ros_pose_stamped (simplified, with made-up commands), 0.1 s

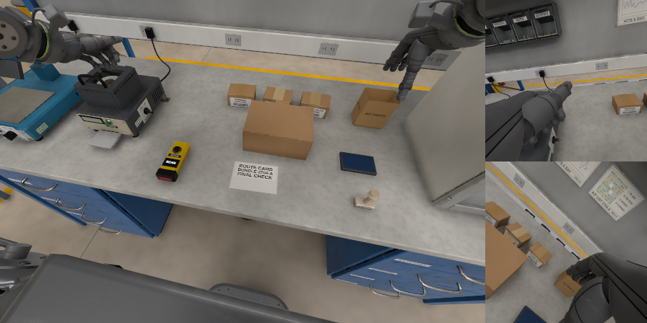R 533 -196 345, 0 0 -100, 100 0 0, 81, tips 13 -10 103, 18 89 104, 3 90 105, -11 90 102, -24 88 86. L 497 382 312, 24 -44 -86, -91 -42 -4, 0, tips 54 -80 67, 20 -68 88, 4 -71 93, -11 -66 89, -26 -58 77. Camera 124 16 569, 58 12 -81, 20 -98 0
right_pose: {position: {x: 0.5332, y: -0.1959, z: 0.3452}, orientation: {x: -0.707, y: -0.707, z: 0.001, w: 0.000}}
right_gripper: {position: 0.0806}
right_thumb: {thumb_x: 0.0125, thumb_y: -0.0103, thumb_z: 0.1033}
right_index: {index_x: 0.0178, index_y: 0.0890, index_z: 0.1043}
right_middle: {middle_x: 0.0033, middle_y: 0.0896, middle_z: 0.1053}
right_ring: {ring_x: -0.0106, ring_y: 0.0899, ring_z: 0.1022}
right_little: {little_x: -0.0237, little_y: 0.0878, little_z: 0.0858}
left_pose: {position: {x: 0.4969, y: 0.3818, z: 0.3122}, orientation: {x: 0.812, y: -0.523, z: 0.228, w: 0.125}}
left_gripper: {position: 0.0000}
left_thumb: {thumb_x: 0.0543, thumb_y: -0.0800, thumb_z: 0.0667}
left_index: {index_x: 0.0197, index_y: -0.0676, index_z: 0.0884}
left_middle: {middle_x: 0.0040, middle_y: -0.0706, middle_z: 0.0930}
left_ring: {ring_x: -0.0114, ring_y: -0.0660, ring_z: 0.0885}
left_little: {little_x: -0.0265, little_y: -0.0577, little_z: 0.0766}

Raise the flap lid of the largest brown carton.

right_pose: {position: {x: 0.5335, y: -0.1958, z: 0.3451}, orientation: {x: -0.707, y: -0.707, z: 0.001, w: 0.000}}
left_pose: {position: {x: 0.5355, y: 0.3677, z: 0.2496}, orientation: {x: 0.795, y: -0.486, z: 0.297, w: 0.208}}
left_thumb: {thumb_x: 0.0546, thumb_y: -0.0806, thumb_z: 0.0667}
left_index: {index_x: 0.0190, index_y: -0.0675, index_z: 0.0890}
left_middle: {middle_x: 0.0039, middle_y: -0.0710, middle_z: 0.0938}
left_ring: {ring_x: -0.0114, ring_y: -0.0659, ring_z: 0.0885}
left_little: {little_x: -0.0265, little_y: -0.0578, little_z: 0.0768}
